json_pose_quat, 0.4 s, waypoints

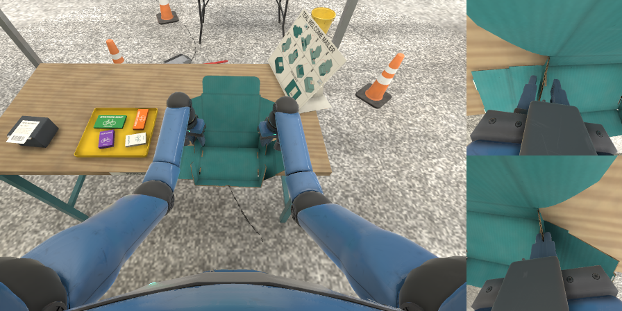R 633 -125 873, 13 17 -98, 24 -96 -14, 2. L 645 141 867, 7 -13 -99, -22 -97 11, 28. Base. Head 0 57. Camera 100 0 1609, 54 0 -84, 0 -100 0
{"right": {"position": [0.633, -0.125, 0.873], "rotation": [0.079, -0.987, -0.117, -0.074], "gripper": 0.002}, "left": {"position": [0.645, 0.141, 0.867], "rotation": [0.062, 0.991, -0.110, 0.044], "gripper": 0.028}, "base": [0.000, 0.000, 0.000], "head": [-0.001, 1.002]}

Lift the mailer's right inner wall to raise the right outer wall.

{"right": {"rotation": [0.078, -0.987, -0.117, -0.075], "gripper": 0.000}, "left": {"position": [0.645, 0.141, 0.871], "rotation": [0.061, 0.991, -0.110, 0.045]}}
